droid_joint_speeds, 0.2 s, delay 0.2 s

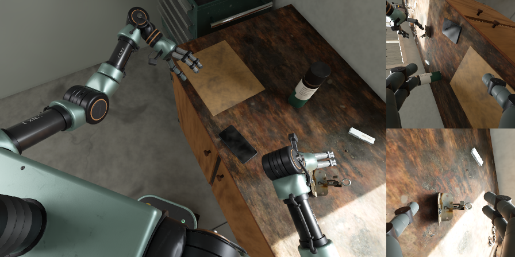R joints -16 61 132 14 -93 98, 427 -482 127, 42 -54 -73, 25 -70 67, 99, tips 0 -59 146, 12 58 146, -12 58 147. L joints 49 -7 53 -125 104 96, 602 -17 166, -19 -82 -53, 12 52 -85, 99, tips 0 58 146, 12 -58 147, -12 -58 147. Torso joints 789. Camera 125 -215 829, 38 15 -91, 34 -94 -2

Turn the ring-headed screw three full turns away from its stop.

done
